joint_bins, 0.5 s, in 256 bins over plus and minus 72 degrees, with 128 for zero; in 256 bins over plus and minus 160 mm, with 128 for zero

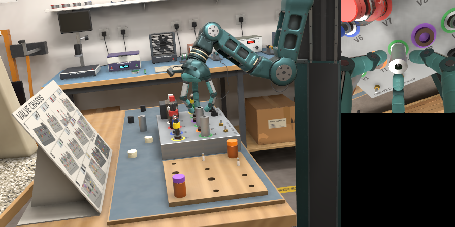R joints 45 6 124 22 -95 154, 360 -219 122, 0 0 -100, -99 17 0, 38, tips 0 -27 153, 24 14 152, -23 14 152. Torso joints 751. Base. Camera 1274 640 452, -65 -71 -26, -71 69 -10

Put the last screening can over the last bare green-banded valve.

138 154 124 134 106 133 69 128 128 128 128 128 128 128 128 128 128 128 128 128
